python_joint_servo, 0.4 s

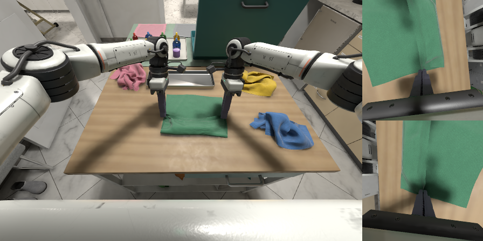R joints 83 24 -96 61 -79 95 -49, 497 -187 843, -34 0 -94, 94 -6 -34, 2. L joints 86 6 -105 47 -69 92 -55, 505 78 843, -35 0 -94, -94 7 34, 2. Torso joints 353. Base. Head 0 55. Camera 142 0 1311, 57 0 -82, 0 -100 0
right.servo_j([1.455, 0.423, -1.675, 1.069, -1.381, 1.664, -0.862])
right.gripper.move(0.002)
left.servo_j([1.506, 0.105, -1.824, 0.820, -1.208, 1.607, -0.956])
left.gripper.move(0.002)
torso.move(0.353)
base.move(0.000, 0.000, 0.000)
head.move(-0.001, 0.962)

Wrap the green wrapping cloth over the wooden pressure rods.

right.servo_j([1.449, 0.417, -1.677, 1.057, -1.384, 1.659, -0.869])
right.gripper.move(0.000)
left.servo_j([1.501, 0.099, -1.826, 0.808, -1.211, 1.605, -0.962])
left.gripper.move(0.005)
